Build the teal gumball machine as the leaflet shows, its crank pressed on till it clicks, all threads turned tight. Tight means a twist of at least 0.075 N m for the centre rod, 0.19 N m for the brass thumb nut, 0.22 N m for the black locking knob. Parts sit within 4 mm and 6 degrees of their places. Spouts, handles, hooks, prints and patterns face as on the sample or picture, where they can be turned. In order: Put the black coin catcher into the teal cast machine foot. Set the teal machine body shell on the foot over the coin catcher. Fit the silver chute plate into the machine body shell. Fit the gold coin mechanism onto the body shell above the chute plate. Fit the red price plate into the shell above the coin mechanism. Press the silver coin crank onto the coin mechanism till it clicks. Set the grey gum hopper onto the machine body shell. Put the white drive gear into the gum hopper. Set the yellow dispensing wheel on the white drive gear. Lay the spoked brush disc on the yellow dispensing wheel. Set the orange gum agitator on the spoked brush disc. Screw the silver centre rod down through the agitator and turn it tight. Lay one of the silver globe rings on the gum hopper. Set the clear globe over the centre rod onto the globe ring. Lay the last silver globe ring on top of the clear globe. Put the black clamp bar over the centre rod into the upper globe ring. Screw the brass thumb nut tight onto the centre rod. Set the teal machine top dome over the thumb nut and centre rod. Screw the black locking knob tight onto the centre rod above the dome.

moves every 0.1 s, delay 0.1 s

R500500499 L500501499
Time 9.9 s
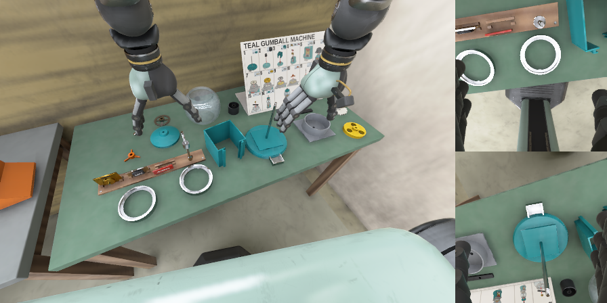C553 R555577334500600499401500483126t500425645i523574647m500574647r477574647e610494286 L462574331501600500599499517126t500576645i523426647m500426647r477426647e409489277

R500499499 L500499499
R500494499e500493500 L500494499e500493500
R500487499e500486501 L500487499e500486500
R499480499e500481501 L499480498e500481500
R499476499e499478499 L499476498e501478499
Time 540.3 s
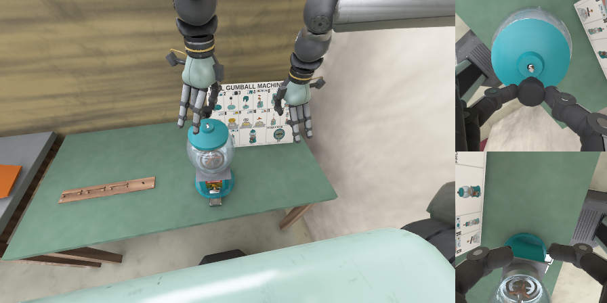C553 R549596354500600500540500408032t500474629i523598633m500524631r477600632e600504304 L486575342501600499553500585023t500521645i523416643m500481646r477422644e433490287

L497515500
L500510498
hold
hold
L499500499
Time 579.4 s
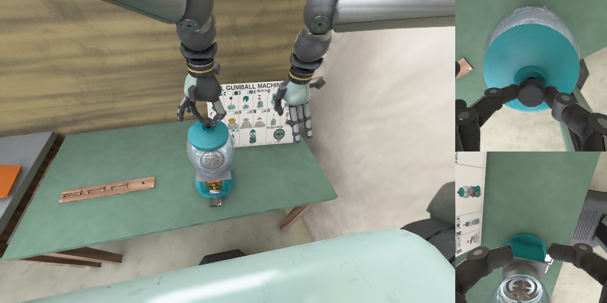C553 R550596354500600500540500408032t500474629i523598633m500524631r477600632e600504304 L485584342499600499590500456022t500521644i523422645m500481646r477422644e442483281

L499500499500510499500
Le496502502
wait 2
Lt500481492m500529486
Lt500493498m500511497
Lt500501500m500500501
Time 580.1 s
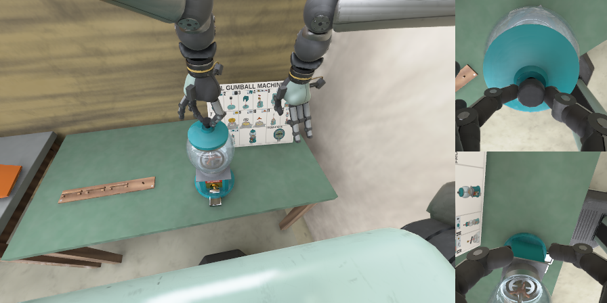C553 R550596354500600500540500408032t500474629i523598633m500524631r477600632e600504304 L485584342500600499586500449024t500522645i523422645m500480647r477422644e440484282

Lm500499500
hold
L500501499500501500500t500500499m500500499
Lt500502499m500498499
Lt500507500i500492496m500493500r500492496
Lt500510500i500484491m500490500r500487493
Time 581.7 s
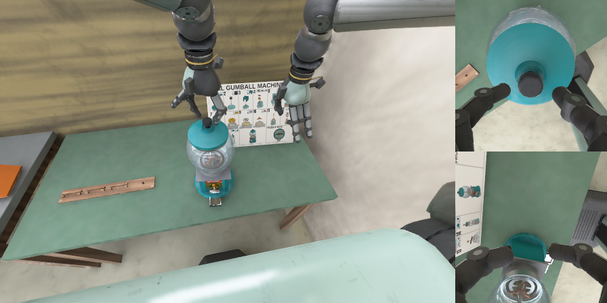C553 R550596354500600500540500408032t500474629i523598633m500524631r477600632e600504304 L485578342500600499585500448044t500532645i523397629m500470647r477397629e441482279

L499482499
L499487499
L500494499
hold
hold
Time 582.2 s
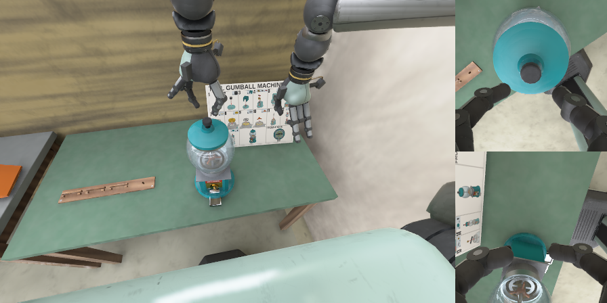C553 R550596354500600500540500408032t500474629i523598633m500524631r477600632e600504304 L485572342500600499585500448044t500532645i523397629m500471647r477398629e442480276

L499500499
L499499498t500501500m500498500
L499493498t500505500m500495500
L497486497t500508500m500491500
L488483490t500511500m500489500e487494491
L478485480t500512500m500488500e473493488
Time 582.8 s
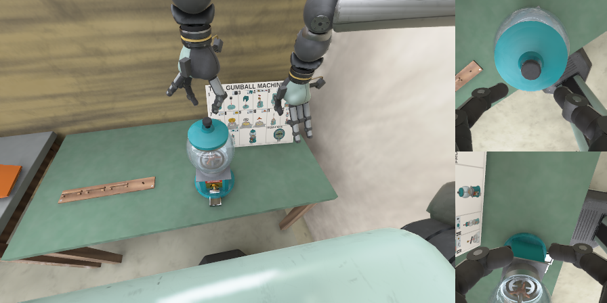C553 R549596354500600500540500408032t500474629i523598633m500524631r477600632e600504304 L484567341500600499585500448054t500536645i523397629m500465647r477398629e439478273

L469489473t500512500m500489500e463494486
L464492470e457497486
L463493469e456500485
L465494470e457503485
L467494472e463503482
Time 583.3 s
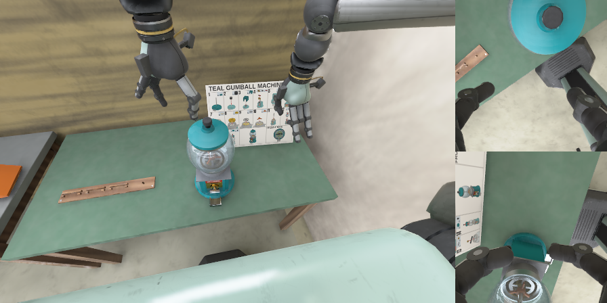C553 R550596354500600500540500408032t500474629i523598633m500524631r477600632e600504304 L467562327500600500585500448078t500549645i523397629m500453647r477398629e416476265

L471495475e472500480
L478496480
L485497486
L493499493
hold
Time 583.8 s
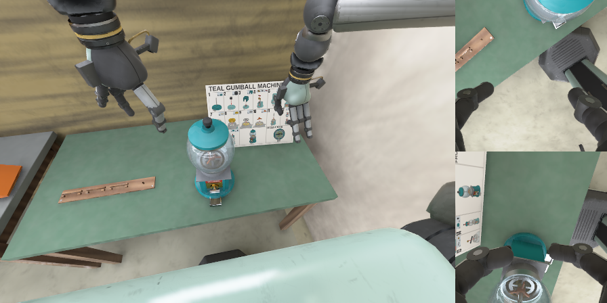C553 R550596355500600500540500408032t500474629i523598633m500524631r477600632e600504304 L454559317500600500585500448079t500549645i523397629m500453647r477398629e405477257

hold
L500501499
hold
hold
hold
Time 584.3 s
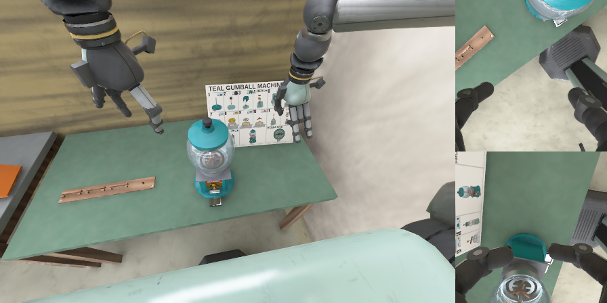C553 R550596354500600500540500408032t500474629i523598633m500524631r477600632e600504304 L454559317500600499585500448079t500549645i523397629m500453647r477398629e406477257

hold
hold
hold
hold
hold
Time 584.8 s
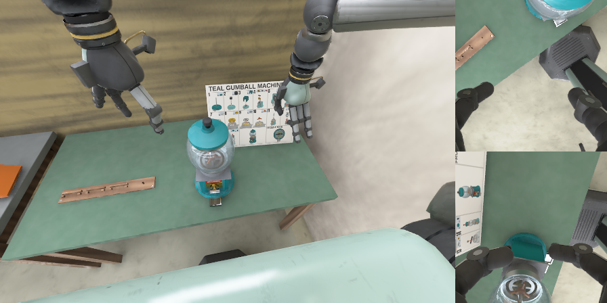C553 R550596354500600500540500408032t500474629i523598633m500524631r477600632e600504304 L454559317500600499585500448079t500549645i523397629m500453647r477398629e406477257

done
